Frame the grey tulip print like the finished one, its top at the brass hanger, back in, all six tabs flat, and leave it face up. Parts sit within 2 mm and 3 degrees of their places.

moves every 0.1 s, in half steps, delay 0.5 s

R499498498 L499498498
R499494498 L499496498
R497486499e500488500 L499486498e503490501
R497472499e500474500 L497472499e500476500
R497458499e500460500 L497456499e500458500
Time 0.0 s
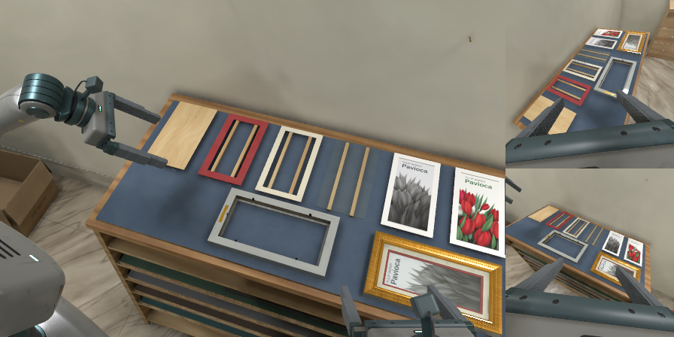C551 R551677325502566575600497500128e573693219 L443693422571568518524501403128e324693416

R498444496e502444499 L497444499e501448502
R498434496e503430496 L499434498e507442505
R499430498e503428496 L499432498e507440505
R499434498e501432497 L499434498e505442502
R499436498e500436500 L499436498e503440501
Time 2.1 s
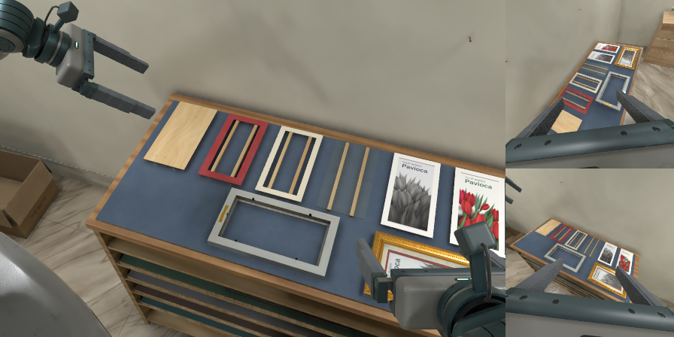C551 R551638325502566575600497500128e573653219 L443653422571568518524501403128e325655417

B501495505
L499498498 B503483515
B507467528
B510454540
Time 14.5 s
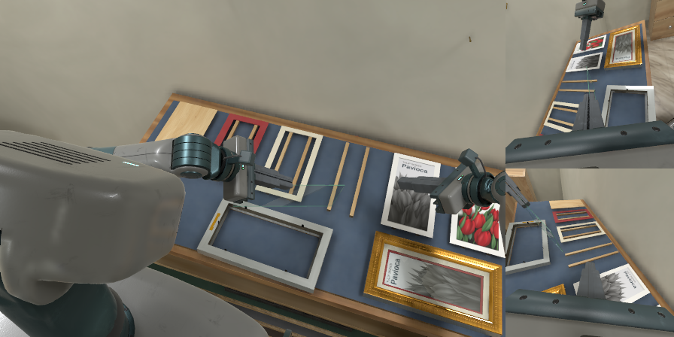C551 R584717410447564556573500569000e605684289 L515707401572566524500535406001e385684389

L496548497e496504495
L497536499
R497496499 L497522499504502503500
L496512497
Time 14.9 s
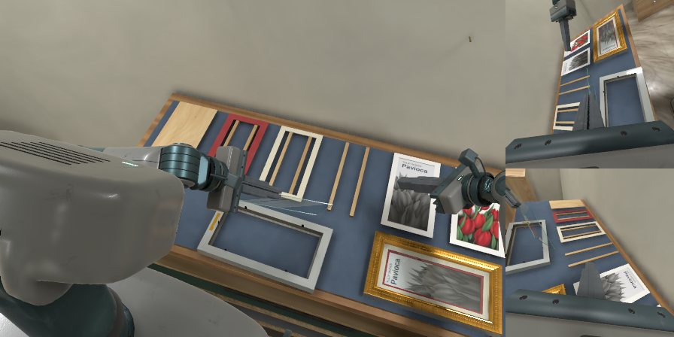C551 R583717410447564556573500569000e605684289 L509709395570568524481550415001e380681390

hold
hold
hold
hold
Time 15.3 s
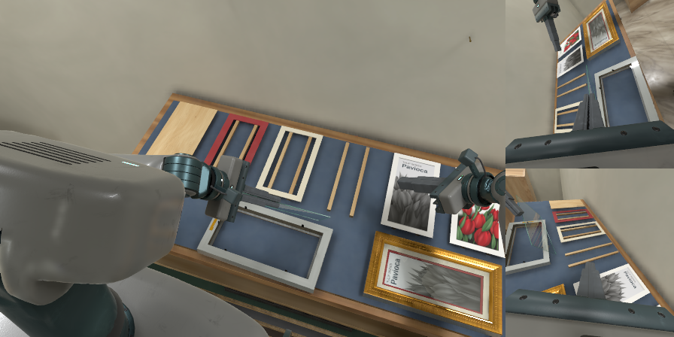C551 R583717410447564556573500569000e605684289 L509716395569568524473555421001e379681389

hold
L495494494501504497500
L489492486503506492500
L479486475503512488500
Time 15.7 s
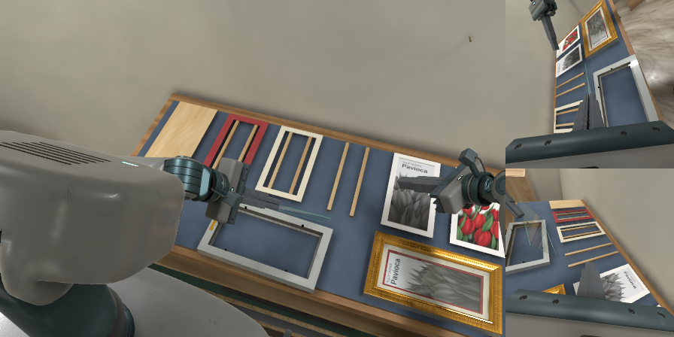C551 R584717410447564556573500569000e605684289 L509718395568569524473555421001e379681389

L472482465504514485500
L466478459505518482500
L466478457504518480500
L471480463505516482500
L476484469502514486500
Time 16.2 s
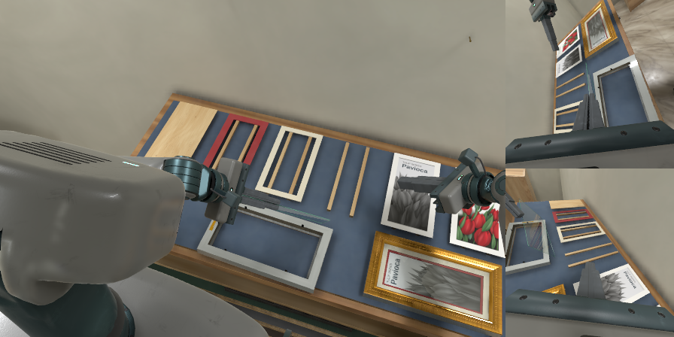C551 R584717410447564556573500569000e605684289 L508717394569568524472555421001e378681388

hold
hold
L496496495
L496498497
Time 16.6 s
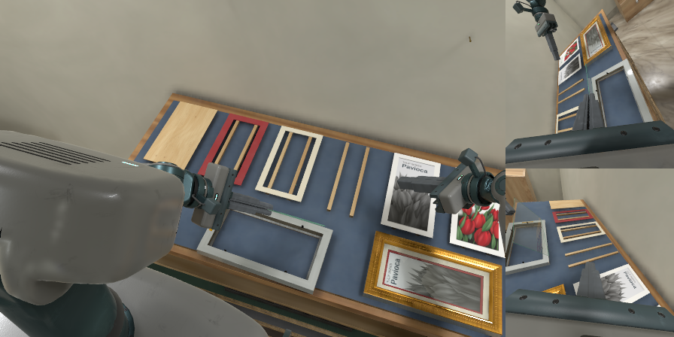C551 R583717410447564556573500569000e605684289 L504715389577561519471559425001e368681385

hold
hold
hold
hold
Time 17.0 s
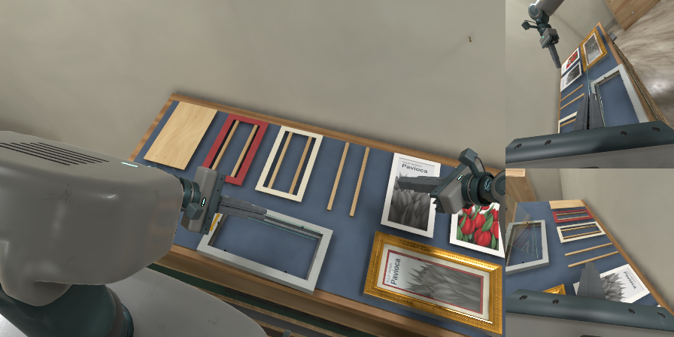C551 R583717410447564556573500569000e605684289 L501713385581556515470562427000e362679382

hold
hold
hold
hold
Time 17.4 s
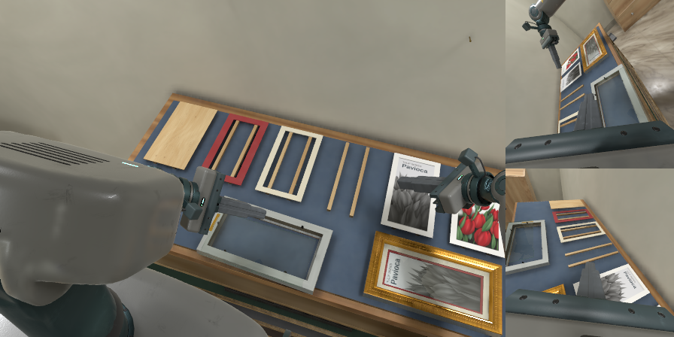C551 R583717410447564556573500569000e605684289 L501713385581556514470562427000e362679382

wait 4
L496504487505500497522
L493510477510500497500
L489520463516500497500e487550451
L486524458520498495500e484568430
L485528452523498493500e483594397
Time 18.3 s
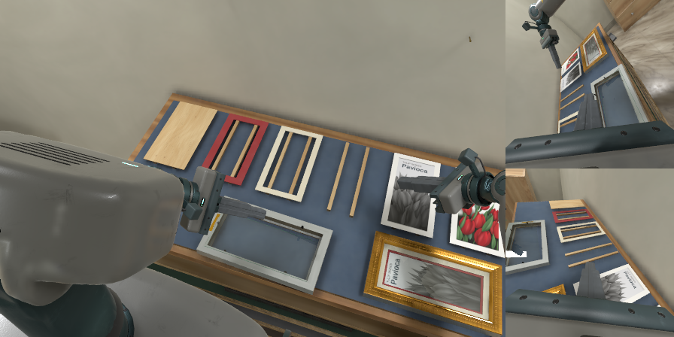C551 R583717410447564556573500569000e605684289 L501713385581556514470562427000e362679382

L486526453523498493500e486612367
L488524457522498494500e495624338
L486524462522498496500e503622318
L487524464521498497500e511610308
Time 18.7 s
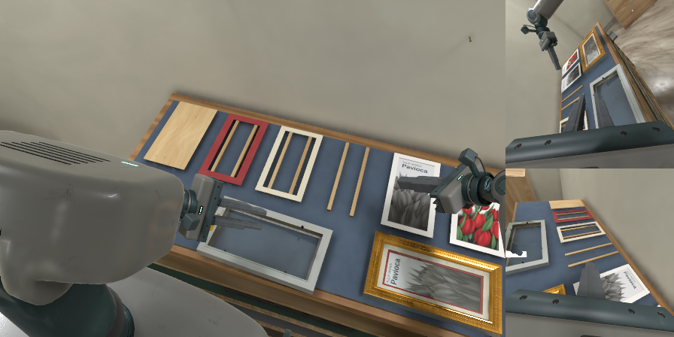C551 R583717410447564556573500569000e605684289 L500715382582555517471566431022e361682379

L485528465522498496500e517596298
L486534462526496494500e525582281
L485542460530496494500e528564270
L485548456537496493500e528544270
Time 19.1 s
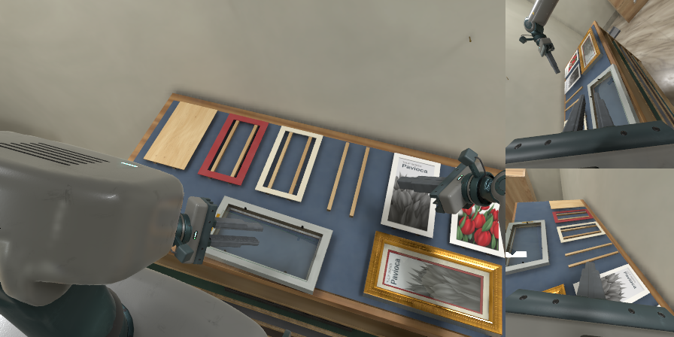C551 R583717410447564556573500569000e605684289 L498719375584549524473574439022e358698361

L487552455539496492500e525520290
L488554461537496493500e517504334
L490548471532496493500e511496381
L494538483524496495500e507496428
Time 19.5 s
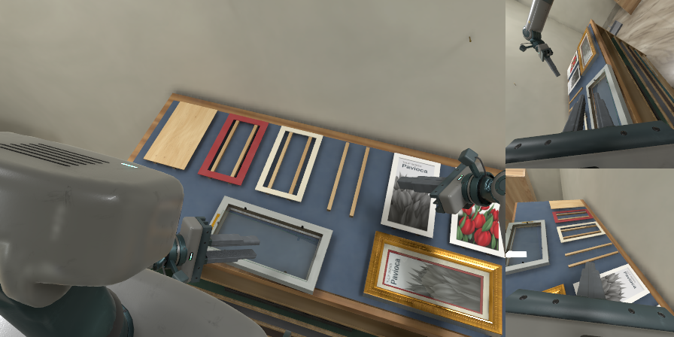C551 R583717410447564556573500569000e605684289 L497724369585544529476582448022e360714331

L496530493516498497500e507498459
L500522500510498497500e507500479
L499516503506500499500e510502488
L499508503e508502494
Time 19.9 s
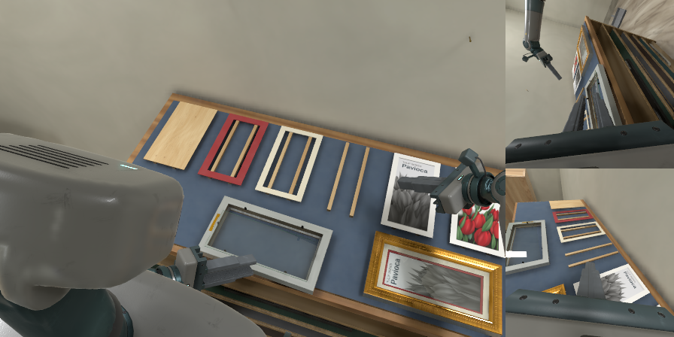C551 R584717410447564556573500569000e605684289 L495731363586533538480591465022e363719298

Le505502497
hold
hold
hold
